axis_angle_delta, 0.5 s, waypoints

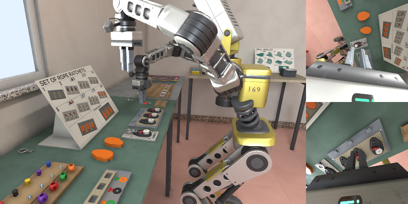R 451 18 89, -1 0 -100, -26 -97 0, 11. L 390 330 313, 0 0 -100, 90 -44 0, 18. Base. Camera 89 1001 425, 28 -91 -31, -96 -29 0

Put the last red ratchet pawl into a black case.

right position: -3.8 7.9 -0.5; rotation: 0.00 -0.01 1.00 54.6; gripper: 0.0
left position: 0.0 0.0 0.0
base: 0.0 0.0 0.0
